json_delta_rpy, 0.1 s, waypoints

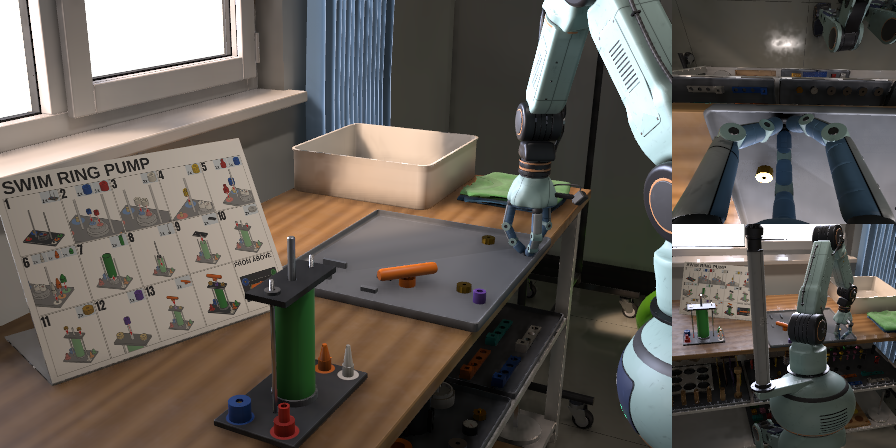R 216 -347 20, 0 0 -100, 63 78 0, 7, tips 0 -11 145, 11 6 145, -10 6 145. Base. Camera 119 1156 565, 30 -90 -32, -95 -31 0

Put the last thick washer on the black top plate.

{"arm": {"position": {"x": -0.3, "y": 0.5, "z": -2.9}, "rotation": {"roll": 0.3, "pitch": 0.0, "yaw": 0.0}, "grip": 0.00, "thumb": {"thumb_x": 0.0, "thumb_y": 4.9, "thumb_z": -2.2}, "index": {"index_x": -7.7, "index_y": -3.8, "index_z": -3.4}, "middle": {"middle_x": 6.6, "middle_y": -4.3, "middle_z": -3.6}}, "base": {"forward": 0.1, "left": -0.2, "turn_left": 0.0}}
